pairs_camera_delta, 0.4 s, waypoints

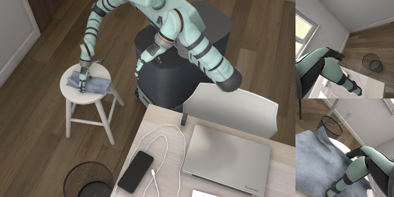R -345 -77 1716, -2 61 79, -32 75 -58, 81, tips 14 -18 100, 18 88 105, 3 89 105. L 2 -105 1075, 0 55 83, 81 -49 33, 81, tips 13 10 103, 18 -89 104, 3 -90 105. Camera 1846, 0 -55 -83

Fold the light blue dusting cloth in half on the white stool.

R: position x=-6 y=+1 z=+2 rotation rx=-0.1 ry=-0.2 rz=-0.1 grip=-8 thumb thumb_x=-2 thumb_y=+15 thumb_z=+5 index index_x=+0 index_y=+2 index_z=+0 middle middle_x=+0 middle_y=+0 middle_z=+0 | L: position x=-1 y=+1 z=+0 rotation rx=+0.0 ry=+0.0 rz=+0.0
